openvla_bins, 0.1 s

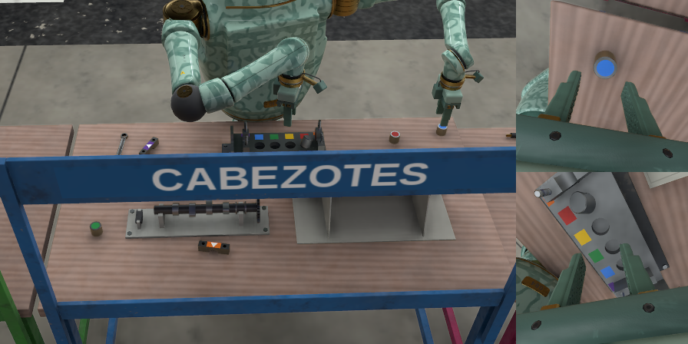R 88 -153 1827, 0 71 71, -27 68 -68, 41. L 558 -169 2016, -2 71 70, 3 70 -71, 48. Base. Camera 1359, 1 -71 -70

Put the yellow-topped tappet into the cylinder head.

131 132 130 127 127 111 94 128 128 128 128 128 128 110 128 128 128
